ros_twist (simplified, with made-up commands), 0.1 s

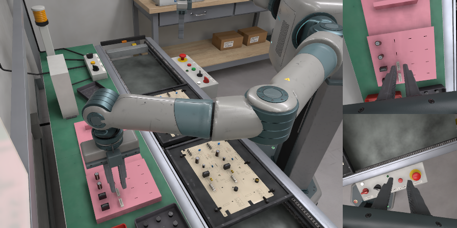R 516 -257 152, 0 0 -100, 2 -100 0, 36. L 657 585 58, -1 -1 -100, -89 -45 1, 18. Base. Camera 491 1034 662, 4 -79 -62, -100 -6 1

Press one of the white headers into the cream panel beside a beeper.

right_twist: {linear: {x: 0.000, y: 0.000, z: 0.000}, angular: {x: 0.00, y: 0.00, z: 0.00}}
right_gripper: {position: 0.036}
left_twist: {linear: {x: 0.000, y: 0.000, z: 0.000}, angular: {x: 0.00, y: 0.00, z: 0.00}}
left_gripper: {position: 0.018}
cmd_vel: {linear: {x: 0.000, y: 0.000}, angular: {z: 0.00}}
